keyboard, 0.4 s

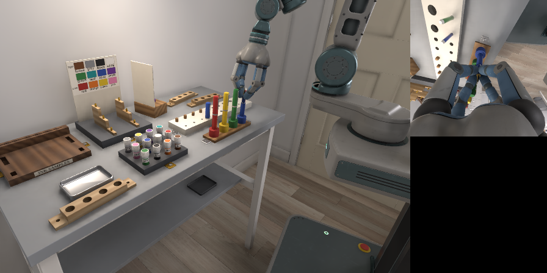R 143 292 842, -17 97 -19, 34 -12 -93, 9, tips 0 -13 157, 13 0 157, 0 15 158, -15 0 158. Base. Camera 408, 2 48 88, 100 -4 0

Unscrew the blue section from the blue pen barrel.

> r6 k7 e39 l7 z8 thumb 0 -4 -1 index 4 0 -1 middle 0 4 0 ring -4 0 0
